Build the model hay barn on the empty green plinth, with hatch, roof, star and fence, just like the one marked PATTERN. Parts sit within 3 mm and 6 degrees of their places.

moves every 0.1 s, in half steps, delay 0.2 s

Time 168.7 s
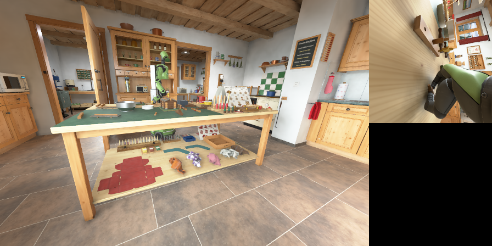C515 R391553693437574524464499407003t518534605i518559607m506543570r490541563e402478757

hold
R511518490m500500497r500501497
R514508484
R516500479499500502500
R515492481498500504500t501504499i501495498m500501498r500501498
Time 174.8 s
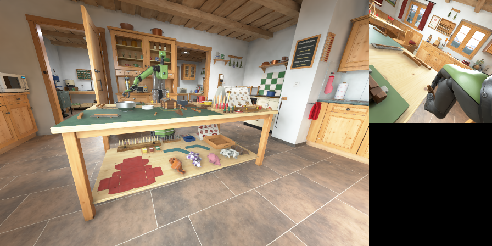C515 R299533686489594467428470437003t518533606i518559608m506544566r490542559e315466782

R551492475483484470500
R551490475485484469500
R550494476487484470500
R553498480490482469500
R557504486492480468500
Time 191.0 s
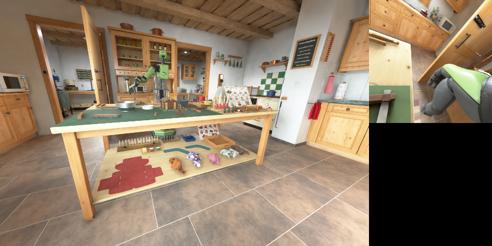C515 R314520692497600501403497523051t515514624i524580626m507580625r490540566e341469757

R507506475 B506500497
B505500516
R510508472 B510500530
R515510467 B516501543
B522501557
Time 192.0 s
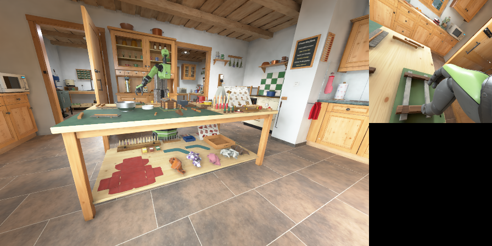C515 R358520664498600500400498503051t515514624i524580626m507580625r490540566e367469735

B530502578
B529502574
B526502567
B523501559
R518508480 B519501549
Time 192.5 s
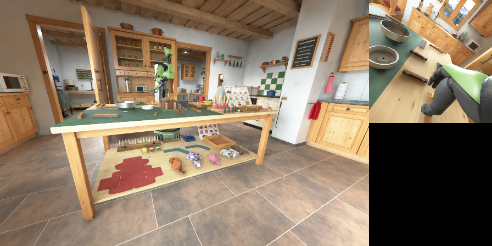C515 R426520646498600500404498474051t515514624i524580626m507580625r490540566e417469716

B516501540
R492500499 B510500525
B504500510
R494500499
hold
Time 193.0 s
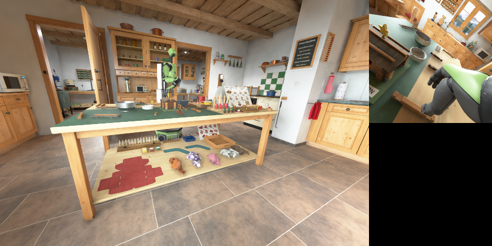C515 R456520643497600499407497462051t515514624i524580626m507579625r490540566e437469712

hold
hold
hold
R500502500
R501512498e501506498
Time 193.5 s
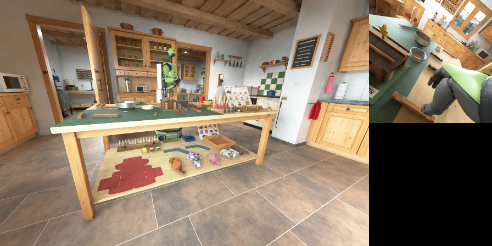C515 R456521642497600499407497463051t515514624i524580626m507579625r490540566e437469712

R501528498e501522498
R503544499e500536500
R503554499e502542501
R501554498e503542499
R501548498e501542498
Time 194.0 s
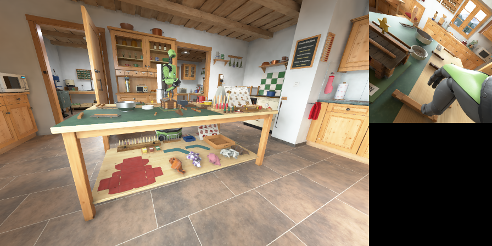C515 R456528642497600499407497462051t515514624i524580626m507579625r490540566e437475713

R501544498e499542497
R501536498e497540497
Re499524497
hold
hold
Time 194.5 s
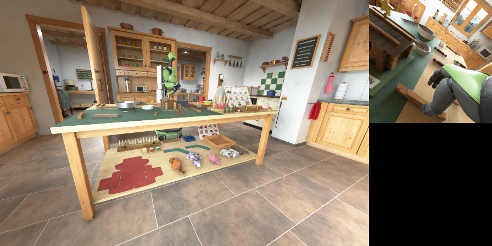C515 R456538642497600499407497462051t515514624i524580626m507579625r490540566e437485712

hold
R503506499
hold
R503508499e499506497
R501514498e499512497
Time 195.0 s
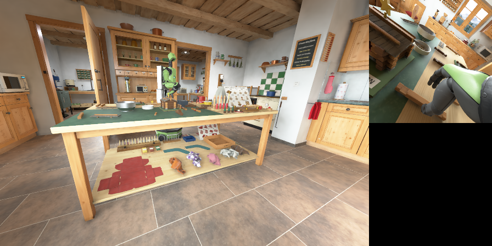C515 R456538642497600499407497462051t515514624i524580626m507579625r490540566e437485712

R501516498e499514497
hold
hold
hold
hold
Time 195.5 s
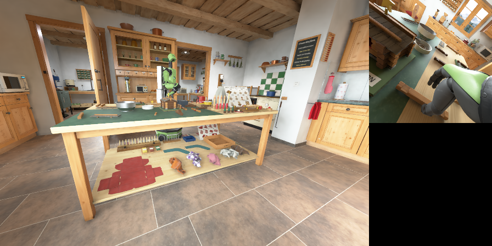C515 R456540642497600499407497462051t515514624i524580626m507579625r490540566e437488712

hold
R502488495
R503474493
R504476495502500501500
R504490502
R503510503
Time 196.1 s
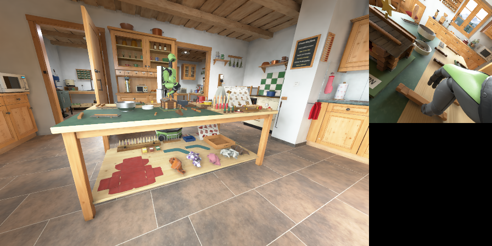C515 R456536641497600499407497462051t515514624i524580626m507579625r490540566e437486711

R501524503
R500522500
hold
hold
hold
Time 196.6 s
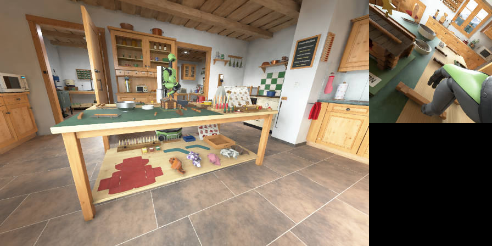C515 R456538642497600500407497462051t515514624i524580626m507579625r490540566e438487712

hold
hold
R502504501
R502506505
R502508505
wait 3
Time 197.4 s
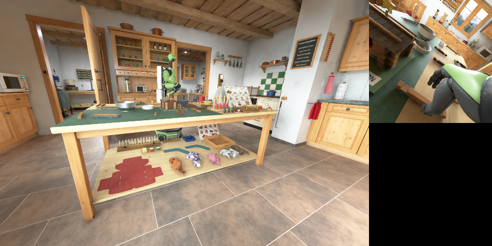C515 R456539643497600500407497462051t515514624i524580626m507579625r490540566e437488712

hold
hold
hold
hold
hold
R500502500
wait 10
R500516500t500505500i500495500m500495500
R498532499
R498544499499502497500t500505500i500494500m500495500
R500548500500502496500t500504500i500495500m500496500
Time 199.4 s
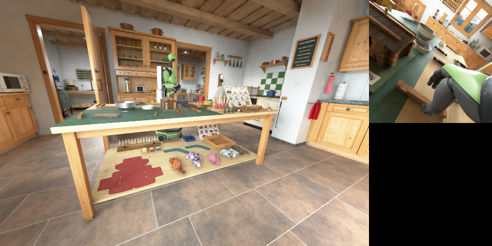C515 R456541643497600500407497462044t515517625i524576626m507576625r490540566e437488713

R501542498t500501500i500498500m500499500
R501530498499500497500t500505499i500496499m500497499r500500499
R501516498t500502500i500499500m500499500r500500501
R503508499t500504499i500497499m500498499r501500500
Rt500499500i500501500m500501500r500500501
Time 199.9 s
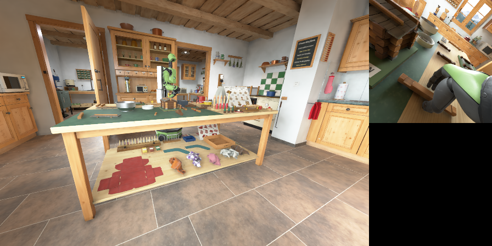C515 R456550643499600500407499463034t516523624i524570625m506572625r490540565e439490714

Rt499503500i500496500m500497500
Rm500496501
Rt500504500i500496500
Rt500504500i500495500m500495500
Ri500495500m500495500
Rt500503500i500495500m500495500
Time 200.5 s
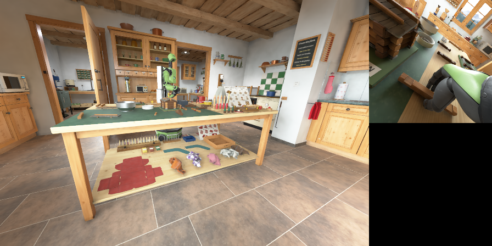C515 R456550643500600500407499463027t515526624i524567625m506568625r490540566e439490714

Rt500503500i500495500m500495500
Rt500504500i500495500m500495500
Rt500499500i500499500m500499500
Rt501506499i499497499m500498499r500500499
Rt501513496i499495497m499495497r500500497
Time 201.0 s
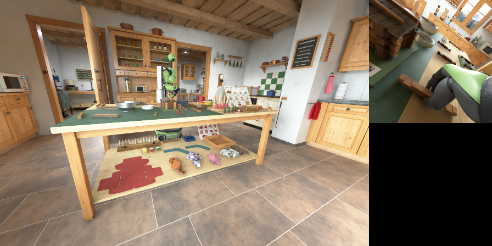C515 R456550643500600500407499463018t515528625i524561626m507561626r490540566e439490714

Rt502517495i499493497m499493497
Rr500500497
Ri499492498m500493497r500500497
Rt501515496
Rr500500497
hold
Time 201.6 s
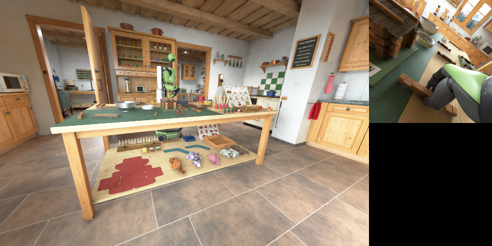C515 R456550643500600500407499463015t515530624i524560625m506561625r490540562e439490714

Rr500501497
R501496498e501490498
R501484498e501478498
R501470498r500501498e501464498
R501458498e501456498
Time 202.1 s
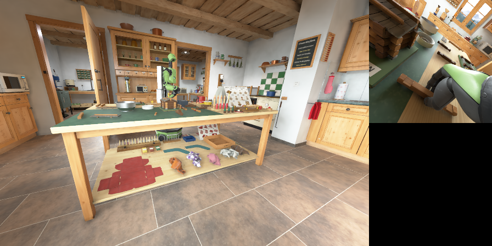C515 R456549643499600500407499463015t515530624i524560625m506561625r490541558e439488714

R501448498e499452497
R503446499e499450497
R503450499e499450497
R501456498e501452498
R501456498e501452498
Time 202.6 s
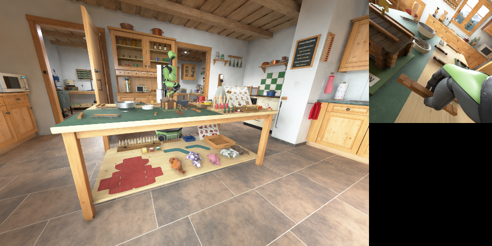C515 R456537643499600499407499463015t515530624i524560625m506561625r490542556e439478714

R501458498e501452498
R501458498e501452498
R500456500e501452498
R503454499e501452498
R501456498e501452498
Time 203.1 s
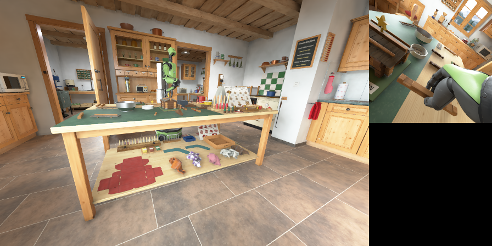C515 R456525643499600500407499463015t515530624i524560625m506561625r490542556e439466714

R501460498e501452498
R501470498e503454499
R503484499e503472499
Re503488499
hold
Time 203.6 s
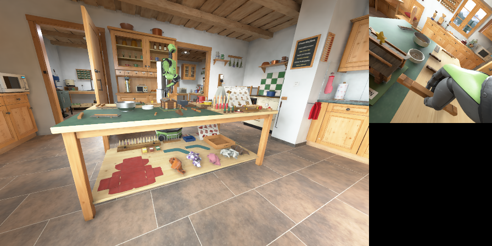C515 R456514643499600500407499463015t515530624i524560625m506561625r490542556e439454714

hold
hold
hold
B499500502
B496500510
B490500523
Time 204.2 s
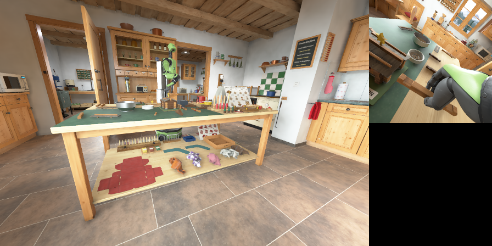C515 R456513643500600500407499463015t515530624i524560625m506561625r490542556e439453714

R502502501 B484499537
B479499549
R503500503 B475499558
B472498566
B469498574
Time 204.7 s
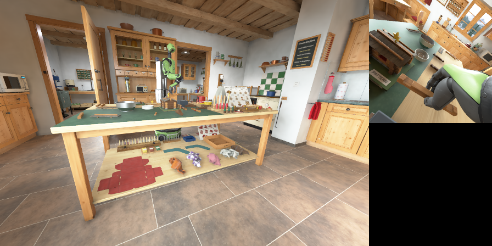C515 R468513649500600500411499454015t515530624i524560625m506561625r490542556e444453718

B467498577
R503502499 B466498577
B467497579
B468498576
B470498570
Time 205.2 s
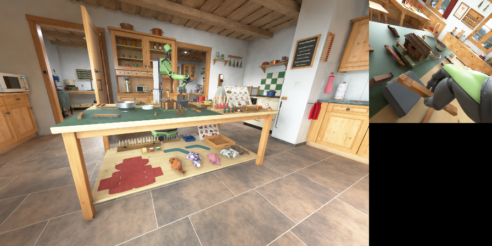C515 R501513673500600499428499431015t515530624i524560625m506561625r490542556e459453734

R504508486502500501500 B472498562
R507516470 B477498555
B481499542
B487499530
R517510492 B492499518
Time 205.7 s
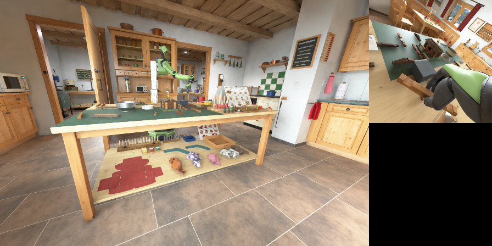C515 R519511700500600499447500415015t515530624i524560625m506561625r490542556e468450746

B496499506
R512506497 B495500491
R513510486 B489500477
R511512481 B481500462
B474501449
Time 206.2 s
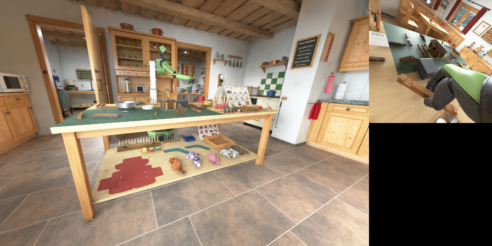C515 R519512703500600499449499414015t515530624i524560625m506561625r490542556e464450746

R509504491 B469501437
R510504492 B465502429
B462502423
R513510486500502500500 B460503419
R510510487 B459503419
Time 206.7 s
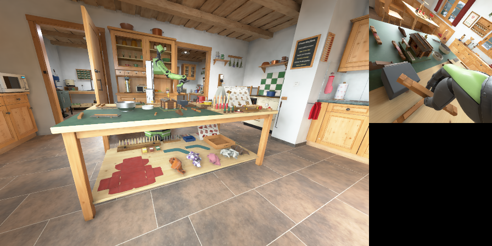C515 R481512679499600500435499424015t515530624i524560625m506561625r490542556e438450732

B460503420
Rt502516495i498491497r500501500 B462503425
B465503432
B470502443
R546500510 B477502456
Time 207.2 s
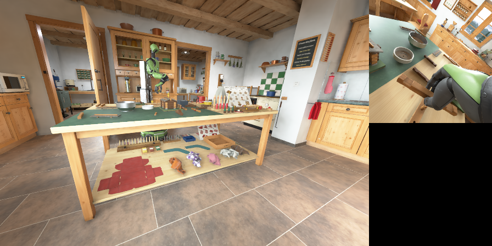C515 R405513653501600501414501448015t515530624i524560625m506561625r490543556e378452720

B484501469
R540500498 B491501483
hold
R522516470502498501500
hold
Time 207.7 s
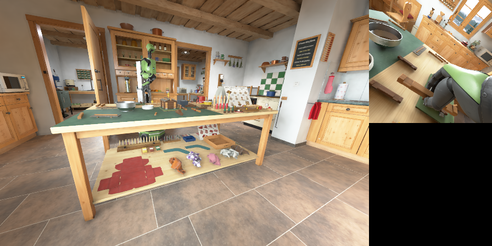C515 R377511654500600499409500459015t515530624i524560625m506561625r490543556e359453721

hold
hold
hold
hold
hold
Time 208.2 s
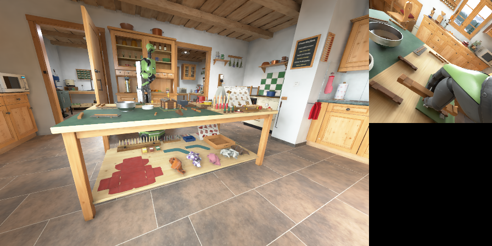C515 R376512653500600500409500458015t515530624i524560625m506561625r490543556e359453721

hold
hold
R514514478497498501500
R503520469494496504500
R482528457489492506500
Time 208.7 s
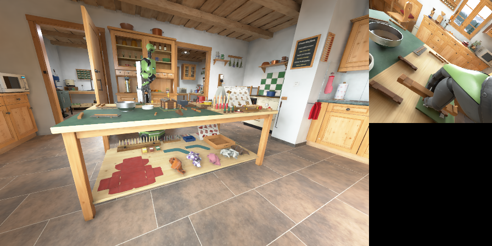C515 R377512653500600500409500458015t515530624i524560625m506561625r490543556e359453721

R466532450484486506500
R448534444481480509500
R444530444478474510500
R444526449477472512500
R452524455480470511500
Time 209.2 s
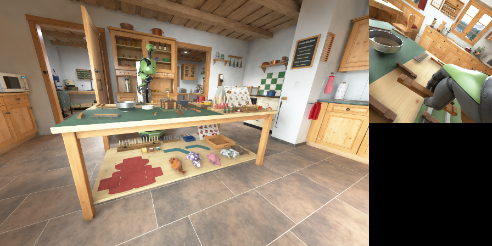C515 R365516646496599489414491449015t515530624i524560625m506561625r490543556e349455721

R460522462483468510500
R466520469486466511500
R473520477489466510500
R479518484491466509500
R483520494494464508500
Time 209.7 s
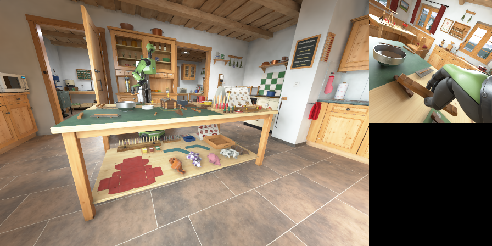C515 R348517637493596472433474430015t515530624i524560625m506561625r490543556e328453722

R487520501497464507500
R490520508499464508500
R492518514503464508500
R495518522506464507500
R497516527508464506500
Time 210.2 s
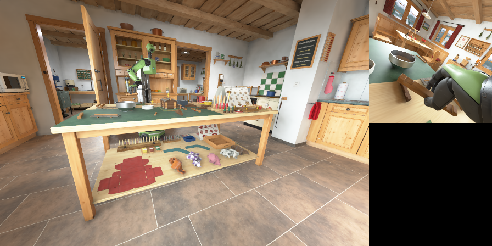C515 R341517637497594466464467413015t515530624i524560625m506561625r490543556e310444722

R499514530510464507500
R502514529513466506500
R508520532516468507500
R511526534518468508500
R511534540521468507500
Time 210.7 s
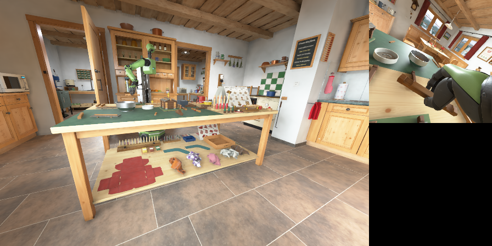C515 R340520646501597474496474404015t515530624i524560625m506561625r490543556e302433720

R507540547522470505500
R501546555524470506500t501516495m500494498
R498548558524472506500
R496552553520474505500
R498554543516480503500
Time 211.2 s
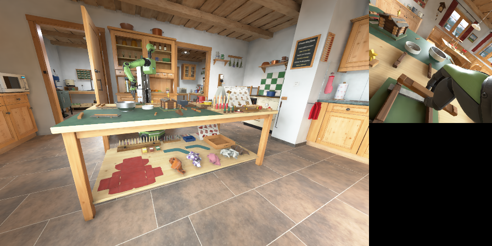C515 R338529663501600492525492403015t515530624i524560625m507561625r490543556e298427720

R504550521508488501500
R513546499501496498500
R518540488
R519534487
hold
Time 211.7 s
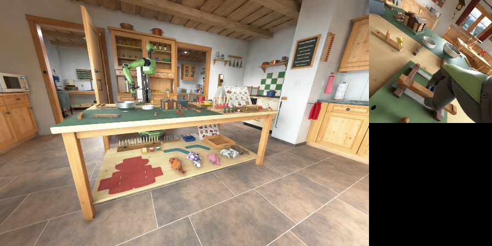C515 R335538674501600500537499407015t515530624i524560625m507561626r490543556e294434727

R516516483
hold
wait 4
R518520484500502500500
R520526485
R518528484500502500500t503516495i498492497m499493497
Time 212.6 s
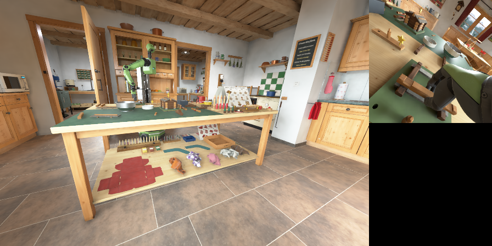C515 R335540674501600499536499407015t515530624i524560625m507561626r490543556e294436728

R516524483
R514522482499500502500
R514520482
R514516482
hold
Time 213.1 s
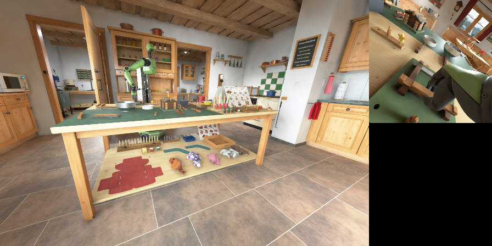C515 R336543675502600498535497407015t515531624i523560625m506561625r490543556e295442731

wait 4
Rt501508498i500496499m500496499
Rt500499500i500499500m500499500
Rt500499500i500502500m500502500
Rt500498500i500503500m500503500
Rt500497500i500504500m500504500
Rt500493500i500507500m500508500r500499502
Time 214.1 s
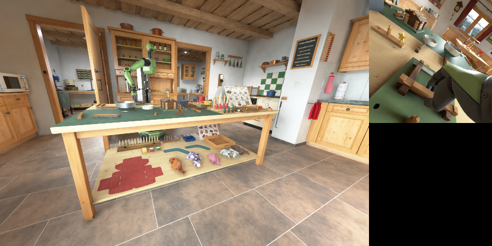C515 R336544675501600497535497407019t515529624i523562625m507562626r490543556e295442731

Rt500495500i500507500r500499505
Rt501498500r500499505
Rm500501500r500499506
Rr500499505
R513506482r500499504
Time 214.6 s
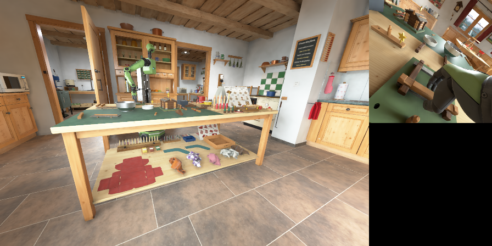C515 R336544675501600498535497407032t515523624i523570625m507571626r490542562e295443732

R511500481502500501500
R511494481
R513488480504500502500
R513482480
R513478480503500503500
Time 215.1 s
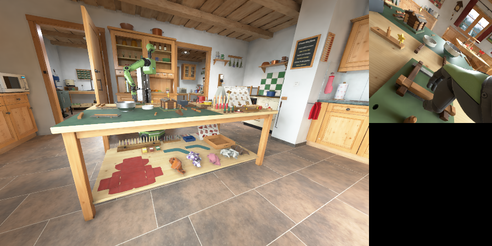C515 R336541674501600498535498407032t515523624i523570625m507570626r490541566e294438729

R513478480505502504500
R517482481505502504500
R520490485505500504500
R518500488
R517508490503500503500
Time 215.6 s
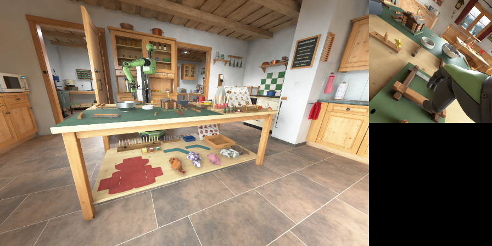C515 R336532673499600501535501406032t515524624i523570625m507570626r490541566e297425720

hold
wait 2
Rt500499500i500502500m500499499
Rt500491502i499510502m499491494
Rt500479502i496523502m498478478
Rt500470500i496529499m499475460
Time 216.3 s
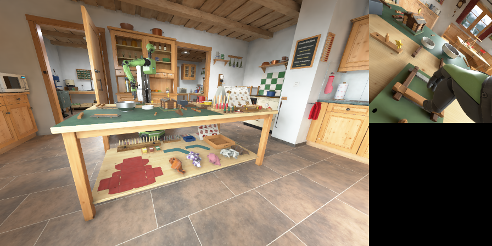C515 R336531674497600502535503406032t515523624i523571625m507570625r490541566e298422718

Rt500474497i494524496m502484461
Ri495513496
Rt500493498m500498491
Rm500500495
hold
